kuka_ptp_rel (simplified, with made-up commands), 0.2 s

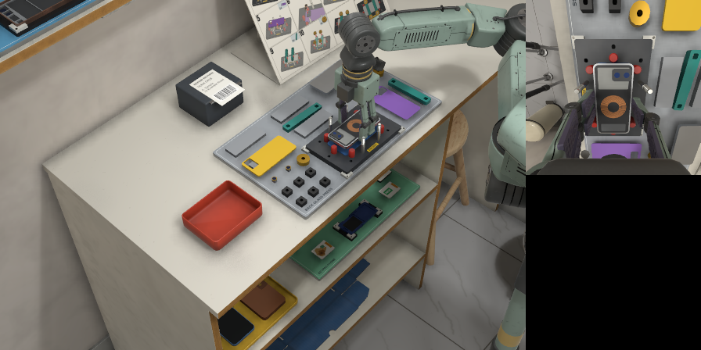R joints 63 100 -74 120 107 -99 -29, 621 -7 914, 0 0 -100, 100 -1 0, 57. Torso joints 604. Base. Camera -127 984 2080, 50 -46 -73, -72 -69 -5

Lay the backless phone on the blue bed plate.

PTP_REL {A1 0.02, A2 -0.33, A3 -0.40, A4 0.24, A5 -0.46, A6 0.21, A7 0.07}
GRIP(52.3)
